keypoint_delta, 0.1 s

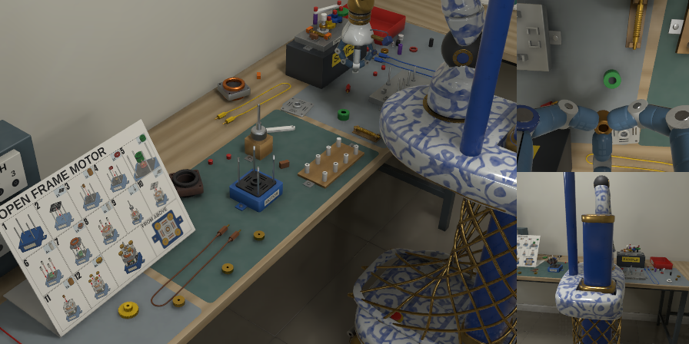R 271 1095 1884, 0 100 0, -91 0 -42, 10, tips 0 -13 132, 11 7 132, -12 6 132. Base. Camera 1257, 0 61 79, 100 0 0

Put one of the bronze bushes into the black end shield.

R468495457489499495508499503t500506496i491494493m509496494 B500500500
